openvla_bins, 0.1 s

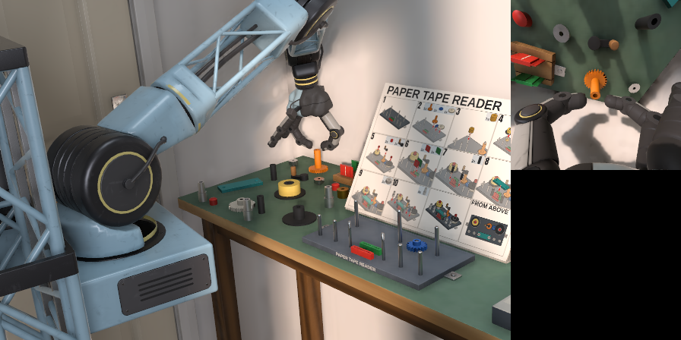R 164 -59 1885, 18 89 42, -79 -13 60, 28, tips 0 -27 158, 30 125 157, 0 24 160, -30 125 156. Base. Camera 621, -9 -94 -32

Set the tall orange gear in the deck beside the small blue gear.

128 133 130 128 128 128 47 128 128 128 128 128 128 128 128 128 128 128 128 128 128 128
